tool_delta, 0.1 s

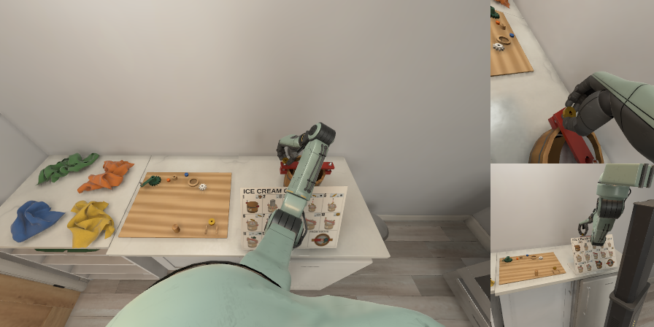R 191 651 602, 2 100 1, -50 0 87, 22, tips 19 33 149, 31 74 150, 8 74 150, -14 52 68. Base. Head -25 49. Camera 872, 0 75 66, 100 0 0

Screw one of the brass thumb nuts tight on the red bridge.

R500499508500500500485t500518495i498492497m499489495r500499500 B500500500 E500500
